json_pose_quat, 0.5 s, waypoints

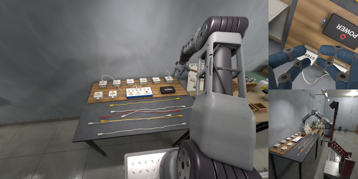R 902 -305 175, 15 -10 -98, -46 88 -15, 22, tips 18 -19 131, 18 19 130, -18 13 146, -18 -13 147. Base. Head -6 45. Camera 231 182 692, 71 -7 -70, -10 -100 0
{"arm": {"position": [0.902, -0.305, 0.175], "rotation": [0.060, -0.240, 0.967, -0.065], "gripper": 0.022, "thumb": [0.018, -0.019, 0.131], "index": [0.018, 0.019, 0.130], "middle": [-0.018, 0.013, 0.146], "ring": [-0.018, -0.013, 0.147]}, "base": [0.000, 0.000, 0.000], "head": [-0.100, 0.780]}

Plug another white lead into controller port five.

{"arm": {"position": [0.804, -0.309, 0.150], "rotation": [-0.166, -0.343, 0.903, -0.199], "index": [0.018, 0.020, 0.131]}, "head": [-0.101, 0.780]}
